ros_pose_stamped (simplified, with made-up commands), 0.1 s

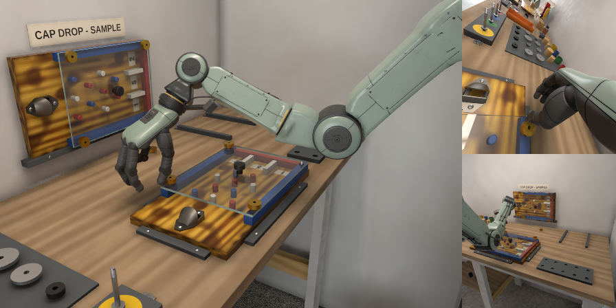R 342 603 66, -1 3 -100, -24 97 3, 33, tips 26 31 148, 31 84 150, 8 84 150, -13 49 80. Base. Camera -453 685 455, 87 -30 -39, -33 -95 0
pose: {position: {x: 0.3417, y: 0.6035, z: 0.0663}, orientation: {x: 0.122, y: -0.992, z: -0.016, w: 0.003}}
gripper: {position: 0.0333}
thumb: {thumb_x: 0.0263, thumb_y: 0.0315, thumb_z: 0.1482}
index: {index_x: 0.0312, index_y: 0.0840, index_z: 0.1500}
middle: {middle_x: 0.0078, middle_y: 0.0837, middle_z: 0.1495}
ring: {ring_x: -0.0135, ring_y: 0.0487, ring_z: 0.0798}
base: {forward: 0.0000, left: 0.0000, turn_left: 0.000}

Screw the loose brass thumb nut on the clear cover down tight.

pose: {position: {x: 0.3648, y: 0.5928, z: 0.0658}, orientation: {x: 0.123, y: -0.992, z: -0.018, w: 0.002}}
gripper: {position: 0.0325}
thumb: {thumb_x: 0.0185, thumb_y: 0.0320, thumb_z: 0.1478}
middle: {middle_x: 0.0078, middle_y: 0.0844, middle_z: 0.1495}
ring: {ring_x: -0.0135, ring_y: 0.0487, ring_z: 0.0799}
